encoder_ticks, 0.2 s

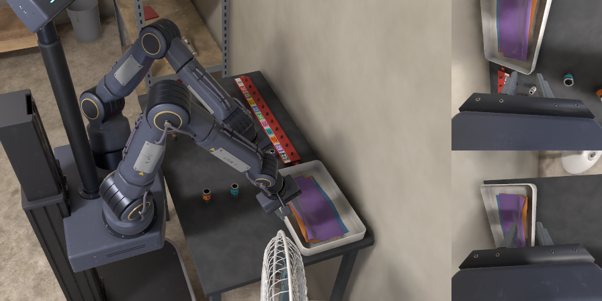R joints -22 24 -42 111 12 22 57, 492 -311 135, 40 1 -91, -91 -7 -40, 40. L joints -46 53 -3 87 -43 44 -12, 494 -114 131, 41 1 -91, -91 -9 -41, 40. Torso joints 504. Base. Camera 44 -1061 1225, 23 67 -70, 94 -33 0
1801,2320,1566,3314,2188,2301,2697,40,1526,2648,2010,3041,1554,2547,1910,40,504,0,0,2048

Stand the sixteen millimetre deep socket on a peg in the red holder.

1814,2290,1579,3323,2155,2334,2635,40,1509,2644,1996,3051,1579,2553,1987,40,504,0,0,2048
